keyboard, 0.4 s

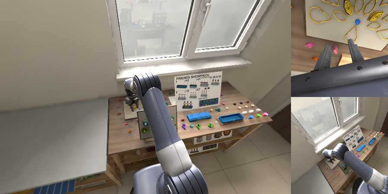R -82 699 569, 10 98 -15, 73 3 69, 40. Base. Camera 785, 0 71 71, 100 0 0

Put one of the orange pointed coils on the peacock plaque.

> a35 f2 s100 k5 e8 l6
